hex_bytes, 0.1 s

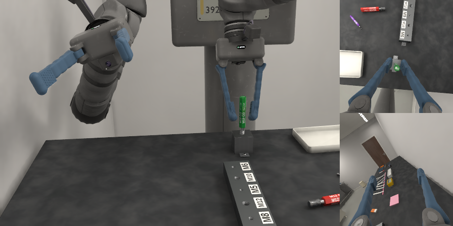R -134 151 608, -8 7 -99, -93 34 10, 124. L 142 335 872, 0 91 -41, -100 0 1, 25. Camera 421, -1 35 94, 100 4 0

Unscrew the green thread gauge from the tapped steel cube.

8008008008008008000007FF8068026E47FAA68CBE
